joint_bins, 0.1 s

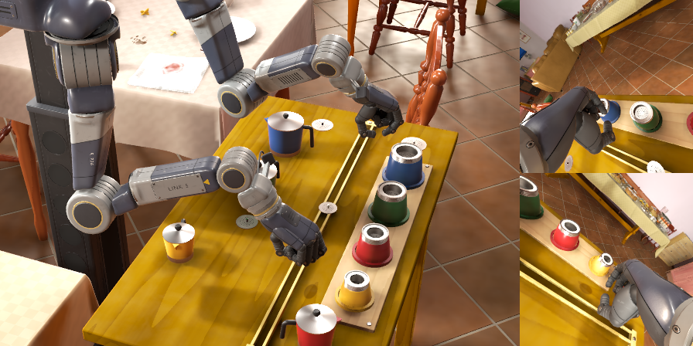R joints 57 8 -67 105 2 -70 9, 474 -164 91, 2 0 -100, 100 6 2, 5, tips 18 32 106, 18 62 108, 7 43 74, -10 40 66, -21 39 60. L joints -4 29 -13 94 -24 -99 47, 539 178 185, 1 0 -100, -79 -62 0, 6, tips 17 -32 106, 18 -62 108, 6 -43 74, -9 -41 66, -21 -39 60. Torso joints 644. Base. Camera 825 -1300 1159, -29 76 -59, 93 36 0

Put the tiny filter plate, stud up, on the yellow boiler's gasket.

109 135 123 122 120 128 152 14 128 128 128 128 128 128 128 128 128 128 128 128 128 128 128 132 129 130 136 134 124 114 15 128 128 128 128 128 128 128 128 128 128 128 128 128 128 128 128 128 128 128
